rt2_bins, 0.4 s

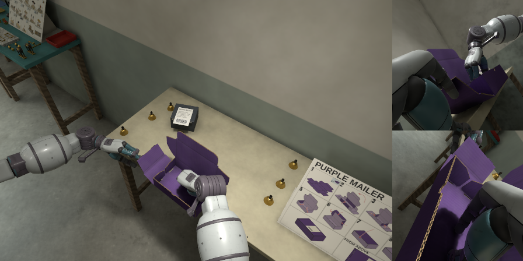R 649 -4 823, 25 0 -97, 12 99 3, 17, tips 19 31 153, 23 82 154, 9 55 82. L 587 263 835, 31 -73 -61, -23 56 -79, 31, tips 22 -23 153, 22 -93 154, 9 -55 93. Base. Camera 224 -345 1809, 52 41 -75, 64 -76 3

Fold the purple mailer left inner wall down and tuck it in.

0 128 128 128 128 128 128 219 128 126 128 128 130 129 128 127 132 149 85 156 129 129 84 188 128 128 128 128 127 129 128 128 128 128 128 128
